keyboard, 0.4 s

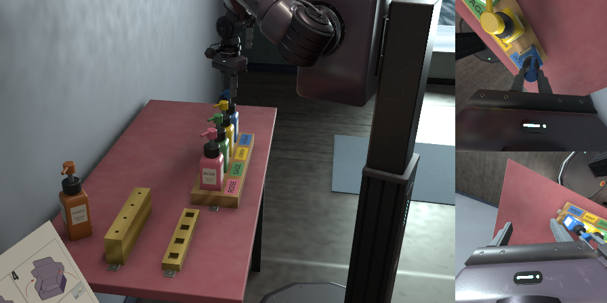R 62 463 1776, 0 100 0, 32 0 -95, 80. L 10 564 1541, 0 100 0, -68 0 73, 26. Base. Camera 762, 0 45 89, 100 -1 0

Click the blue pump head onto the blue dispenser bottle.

L> f6 x11
